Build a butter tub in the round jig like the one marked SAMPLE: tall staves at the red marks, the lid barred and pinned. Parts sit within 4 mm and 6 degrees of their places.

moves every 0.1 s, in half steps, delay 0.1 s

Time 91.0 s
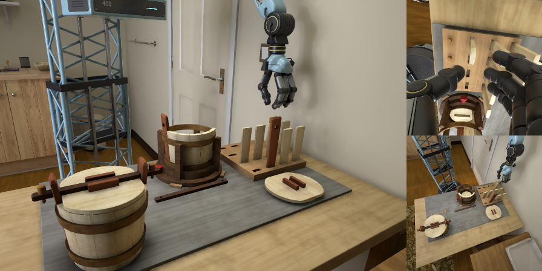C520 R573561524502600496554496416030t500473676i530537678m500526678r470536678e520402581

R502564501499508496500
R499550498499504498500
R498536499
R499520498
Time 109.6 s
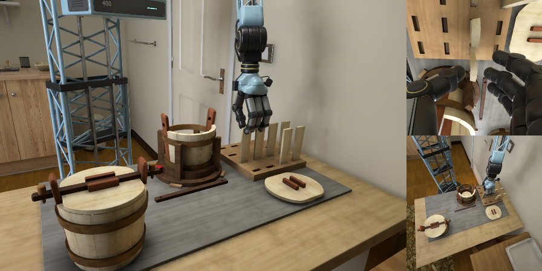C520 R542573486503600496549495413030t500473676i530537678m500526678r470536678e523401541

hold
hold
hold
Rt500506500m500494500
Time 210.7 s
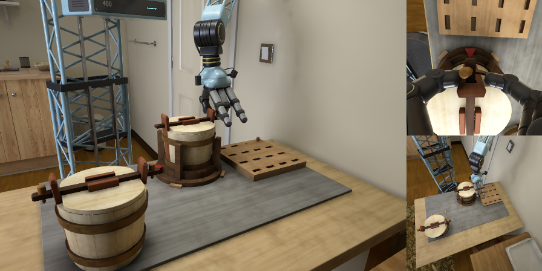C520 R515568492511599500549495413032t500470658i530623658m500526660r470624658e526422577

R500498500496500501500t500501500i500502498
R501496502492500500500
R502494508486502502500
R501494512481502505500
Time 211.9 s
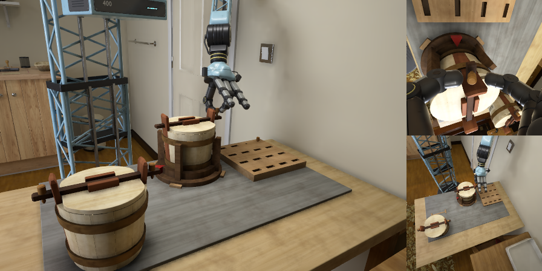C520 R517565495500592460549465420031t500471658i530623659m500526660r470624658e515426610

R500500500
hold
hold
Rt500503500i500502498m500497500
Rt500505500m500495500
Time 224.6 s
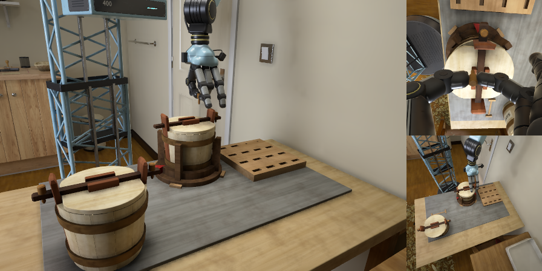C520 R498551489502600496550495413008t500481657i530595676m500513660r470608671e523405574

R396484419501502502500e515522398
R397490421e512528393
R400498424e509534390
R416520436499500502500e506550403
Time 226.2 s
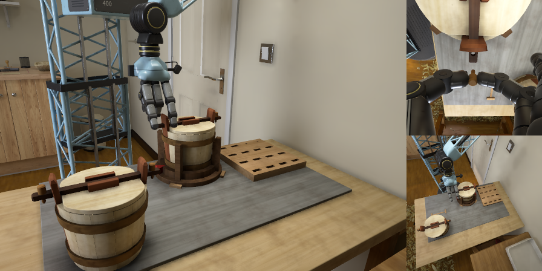C520 R465560463501600496549496413009t500480657i530597675m500513661r470605672e528424536

R525510514504500499500
R515516508e502510508
R504520501e502522499
R502522499
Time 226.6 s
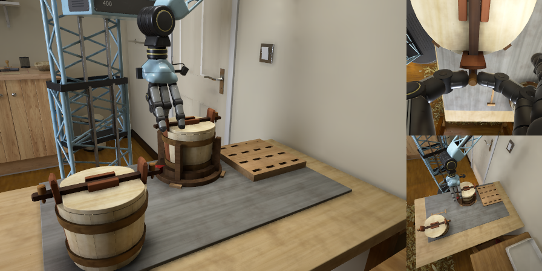C520 R470562466501600499549498413010t500480657i530597675m500513661r470604673e528424539

R500522500
R497522503
R497516503
hold
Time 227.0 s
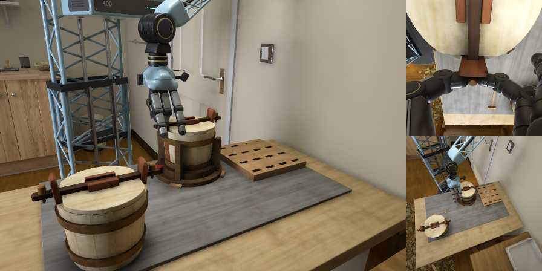C520 R470567466501600499549498413009t500480657i530597675m500513661r470604673e528428538

hold
Rm500495498r500504497
Rt500501499m500498499r500502499
Rt500499500m500501500r500501500
hold
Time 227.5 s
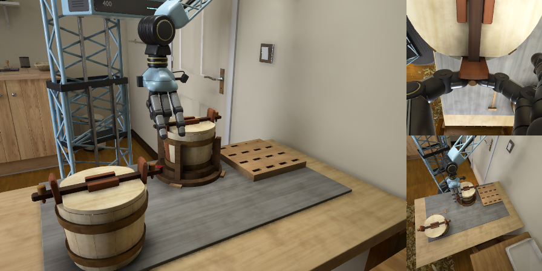C520 R470568467501600499549498413010t500480657i530597675m500513660r470603673e528429538

Rt500499500m500501500
Rt500499500m500501500r500499500
Rt500497500i500503498m500504500r500502499
Rt500492500i500511494m500510500r500508495
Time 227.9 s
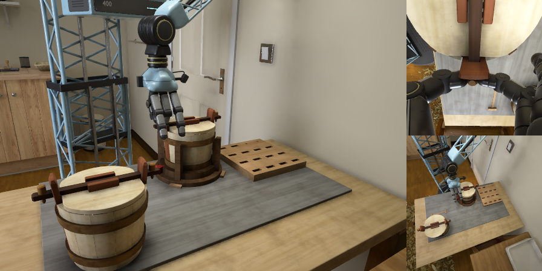C520 R470568467501600499549498413013t500479658i530597675m500514660r470603673e528429538

Rt500490501i500517490m500513500r500515490
Rt500488502i500516490m500513500r500513490
Rt500489502i500514490m500511500r500510492
Rt500489506i500511492m500511503r500509492
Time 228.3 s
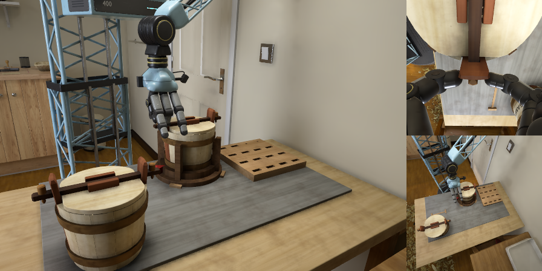C520 R470568467501600499549498413036t500468659i530613666m500528660r470615665e528429538

Rt500488511i500508494m500511508r500509492
Rt500488515i500505496m500508511r500508493
Rt500488512m500511514r500505496
Rt500489507i500502498m500511510r500505496
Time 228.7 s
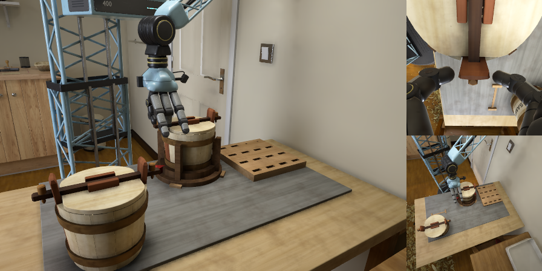C520 R470568467501600499549498413063t500454671i530623658m500540670r470621660e528429538

Rt500493503
Rt500497501m500504502
Rt500501500
hold
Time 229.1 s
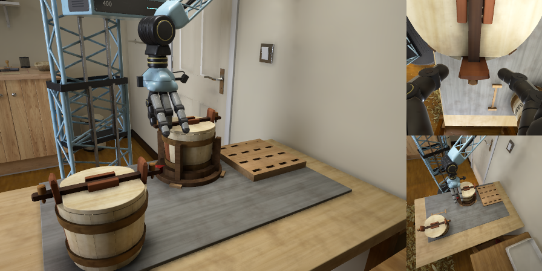C520 R470568467501600499549498413082t500445677i530625657m500550678r470623658e528429538

hold
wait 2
R498498501
hold
hold
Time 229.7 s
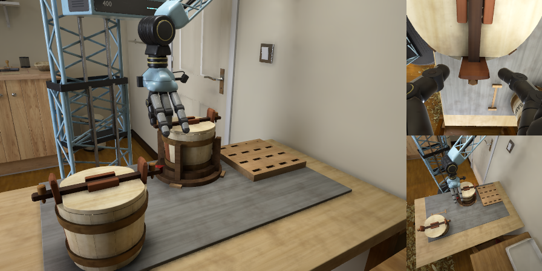C520 R470568467501600499549498413081t500447676i530625657m500551678r470623658e528429538

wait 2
R499496498
R495486497
R488472495
R473452501e495470497
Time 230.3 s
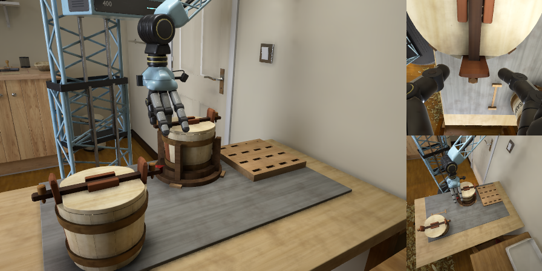C520 R469566466501600499549498413081t500447676i530625657m500551678r470623658e528428538

R459434509e494458502
R441418525e493446506
R429408534e488440501
R428412539e488438501
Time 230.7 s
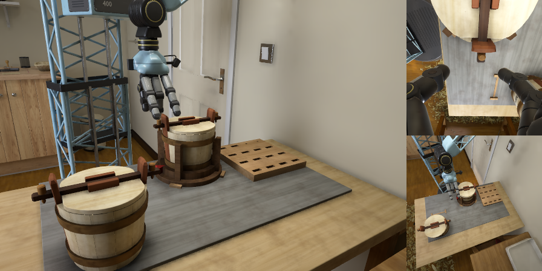C520 R462553468502600498549498413080t500447676i530625657m500551678r470623658e527419538

R435422535e487446499
R453444526
R471466514
R485486506
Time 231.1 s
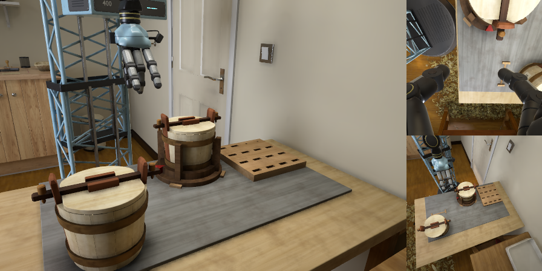C520 R449537476502600498549497413080t500447676i530625657m500551678r470623658e525408538

R494496502
hold
hold
hold
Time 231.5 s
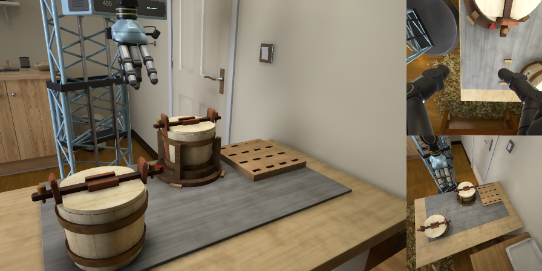C520 R447535476502600499549498413080t500447676i530625657m500551678r470623658e524406538

hold
hold
hold
hold
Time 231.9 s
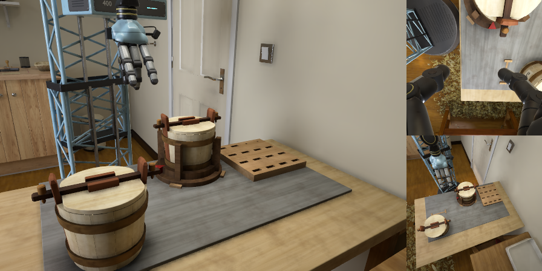C520 R447535476502600499549498413080t500447676i530625657m500551678r470623658e524406538

hold
hold
hold
hold
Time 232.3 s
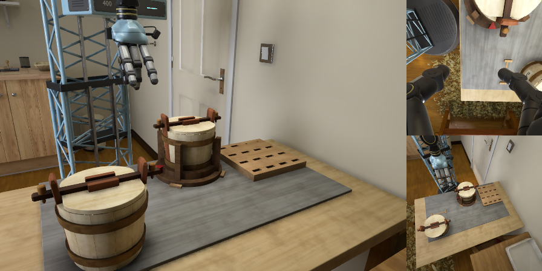C520 R447535476502600499549498413080t500447676i530625657m500551678r470623658e524407538

done
